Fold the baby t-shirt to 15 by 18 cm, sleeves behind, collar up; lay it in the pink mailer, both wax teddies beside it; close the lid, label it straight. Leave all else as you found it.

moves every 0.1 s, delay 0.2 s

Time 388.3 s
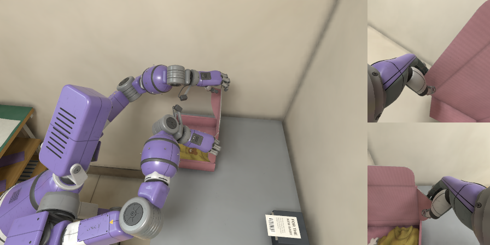C548 R529690395532585541589489456032t515523625i521570626m504570625r487571622e476666314 L543671453550579536414550508024t515474625i521436625m504435625r488434622e443685468

Lt500495500i500506500m500505500r500505500
Lt500495500i500506500m500505500r500505500
Lt500495500i500506500m500505500r500506500
Lt500495500i500506500m500505500r500503500
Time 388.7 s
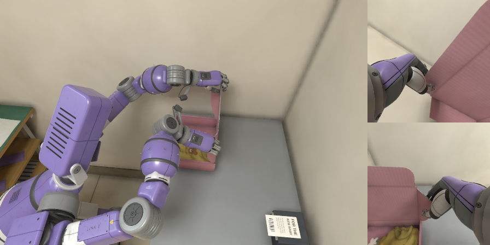C548 R529690395532585541589489456032t515523625i521570626m504570625r487571622e476666314 L543671453550579536414550508011t515468625i521442626m504441625r488439622e443685468

Lt500500499m500506500r500500499
Lt500494498i500503498m500501499r500503499
Lt502481493i499509495m500503497r500504498
Lt503469487i499514493m500505496
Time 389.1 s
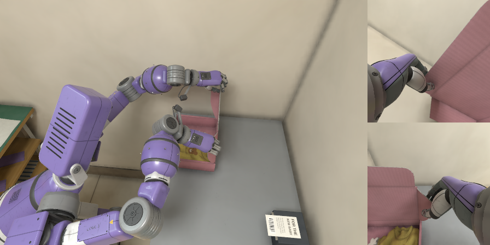C548 R529690395532585541589489456032t515523625i521570626m504570625r487571622e476666314 L543671453550579536414550508004t515467625i521448626m504447626r487441622e443685468

Lt504466484i499515492m500508495r501506498
Lt504469485
Li497516492m501509495
Lr501507497
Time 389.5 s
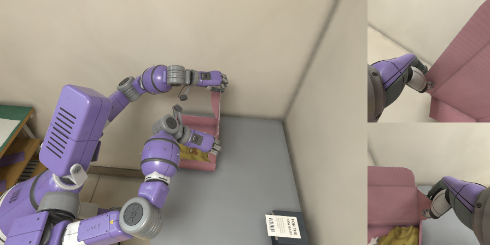C548 R529690395532585541589489456032t515523625i521570626m504570625r487571622e476666314 L543672453549579536414550508000t515462624i521450624m504446625r487442622e443685468

hold
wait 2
L500500500500500499500
L499500500499500496500
L498500500499500493500
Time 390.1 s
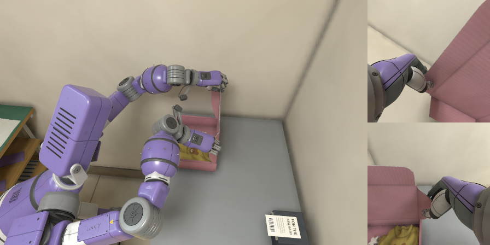C548 R529690395532585541589489456032t515523625i521570626m504570625r487571622e476666314 L543671453549579536414550508000t514462623i521450624m504446624r487442622e443685468

L497501501499499490500
L496501501499499487500
L496502501499500486500
L496502501499500486500t506470486m500509496
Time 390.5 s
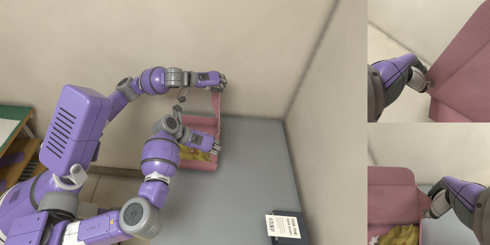C548 R529690395531585541589489456032t515523625i521570626m504570625r487571622e476666314 L543671453556575535419557508000t514462623i521450624m504446624r487442622e440688470

L496502500498500486500
L496502500498500486500
L496502501499500487500
L496503500499500488500
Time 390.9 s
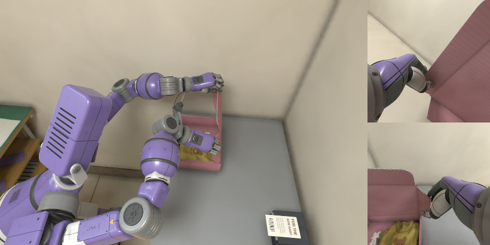C548 R529690395531585541589489456032t515523625i521570626m504570625r487571622e476666314 L541672453570563534432573507000t514462624i521450624m504446625r487442622e434693474

L496503500499500488500
L496503500499500489500
L496503501499500489500
L496504501499499490500
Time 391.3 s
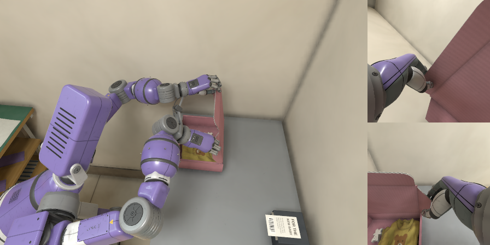C548 R529690395531585541589489456032t515523625i521570626m504570625r487571622e476666314 L540672453580550533445583506000t514462624i521450624m504446625r487441622e429697477

L496504501499499490500e492504503
L496504500499500490500
L496504501499500491500
L496505501499499493500
